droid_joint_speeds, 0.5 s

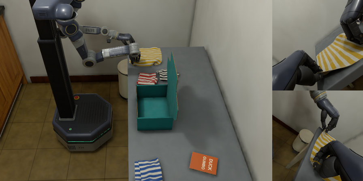R joints -28 23 27 80 29 -96 -81, 443 -30 816, 0 4 -100, 3 100 4, 0, tips 16 44 122, 21 58 125, 4 57 124, -13 55 122, -28 57 109. L joints 22 -26 -20 107 18 -17 -29, 440 149 827, 50 -4 -87, -86 7 -50, 0, tips 14 -39 125, 21 -50 126, 4 -50 126, -12 -48 122, -28 -50 110. Torso joints 611. Base. Camera 455 -1609 2044, 1 72 -69, 100 -1 0

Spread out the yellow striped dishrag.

[0.00, 0.00, 0.00, 0.00, 0.00, 0.00, 0.00, 0.99, -0.001, -0.013, 0.007, 0.000, 0.006, 0.004, 0.000, 0.001, 0.002, 0.000, -0.002, 0.000, 0.000, -0.002, 0.000, 0.00, 0.00, 0.00, 0.00, 0.00, 0.00, 0.00, 0.93, -0.002, 0.023, 0.005, 0.001, -0.020, 0.002, 0.000, -0.014, 0.001, 0.000, -0.012, 0.000, 0.000, -0.013, 0.000, 0.000, 0.000, 0.000, 0.000]
